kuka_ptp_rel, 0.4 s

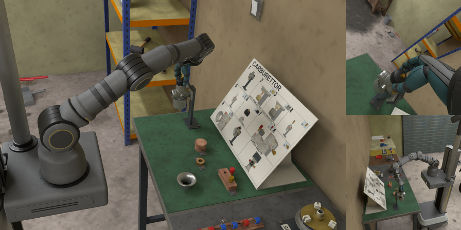R joints -5 54 38 50 5 70 -73, 526 304 217, 1 0 -100, -15 99 0, 39, tips 13 13 105, 20 64 106, 5 65 105. Torso joints 579. Base. Camera 89 -865 903, 27 78 -56, 95 -29 6

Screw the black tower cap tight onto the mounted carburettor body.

PTP_REL {A1 -14.73, A2 -19.41, A3 -22.16, A4 24.54, A5 -3.44, A6 -29.00, A7 49.43}
GRIP(21.1)
SET_thumb({thumb_x 0.3, thumb_y 6.3, thumb_z -1.4})
SET_index({index_x 0.0, index_y -3.5, index_z 0.0})
SET_middle({middle_x 0.0, middle_y -2.2, middle_z 0.0})
SET_torso({t1 -1.1})
